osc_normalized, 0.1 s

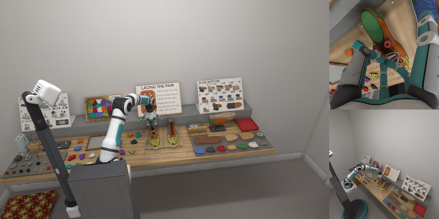R 650 -267 150, 12 1 -99, -99 -8 -12, 1, tips 0 -10 133, 101 -33 138, 7 9 132, -4 3 134, -101 -33 138. Base. Camera -833 -279 1203, 85 -6 -53, -10 -99 -5

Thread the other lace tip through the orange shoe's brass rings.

[-0.067, 0.007, -0.012, 0.030, -0.033, 0.063, 1.00, 0.000, 0.000, 0.000, 0.000, 0.000, 0.000, 0.000, 0.000, 0.000, 0.000, 0.000, 0.000, 0.000, 0.000, 0.000, 0.000, 0.000, 0.000]
